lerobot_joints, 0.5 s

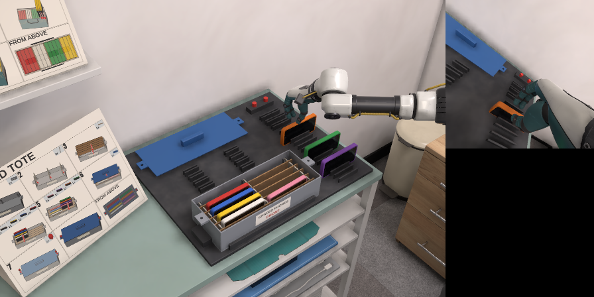R joints 7 50 72 16 -58 56, 416 -678 116, 3 -6 -100, 51 -86 7, 17, tips 15 31 125, 24 63 125, 7 63 126, -9 41 66, -21 39 59. Torso joints 435. Base. Camera 720 555 1106, -5 -74 -67, -100 7 -1
{"j1.pos": 7.1, "j2.pos": 49.7, "j3.pos": 71.6, "j4.pos": 15.8, "j5.pos": -58.2, "j6.pos": 56.4, "grip.pos": 18, "thumb_x.pos": 14.8, "thumb_y.pos": 30.9, "thumb_z.pos": 124.8, "index_x.pos": 24.2, "index_y.pos": 63.0, "index_z.pos": 125.3, "middle_x.pos": 6.6, "middle_y.pos": 63.0, "middle_z.pos": 125.5, "ring_x.pos": -9.5, "ring_y.pos": 40.7, "ring_z.pos": 65.6, "little_x.pos": -21.4, "little_y.pos": 39.0, "little_z.pos": 59.3, "t1.pos": 435.1, "forward.pos": 0.0, "left.pos": 0.0, "turn_left.pos": 0.0}

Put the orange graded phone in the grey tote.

{"j1.pos": 3.5, "j2.pos": 52.1, "j3.pos": 69.0, "j4.pos": 18.5, "j5.pos": -52.9, "j6.pos": 56.9, "grip.pos": 18, "thumb_x.pos": 14.7, "thumb_y.pos": 30.9, "thumb_z.pos": 124.8, "index_x.pos": 24.4, "index_y.pos": 62.8, "index_z.pos": 125.3, "middle_x.pos": 7.4, "middle_y.pos": 62.4, "middle_z.pos": 125.4, "ring_x.pos": -9.5, "ring_y.pos": 40.7, "ring_z.pos": 65.8, "little_x.pos": -21.2, "little_y.pos": 39.4, "little_z.pos": 59.0, "t1.pos": 435.0, "forward.pos": -0.1, "left.pos": -0.2, "turn_left.pos": 0.0}
